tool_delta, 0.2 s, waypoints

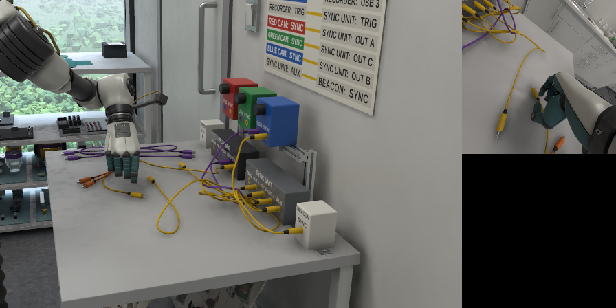R -214 464 1179, 5 100 2, 23 1 -97, 8, tips 18 31 106, 18 63 108, 6 44 74, -10 40 66, -22 39 60. Base. Camera 494, 1 31 95, 100 -3 0

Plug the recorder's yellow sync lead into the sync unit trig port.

R497501500498508514500t500500500i500500500m500500500r500500500l501500499 B500500500
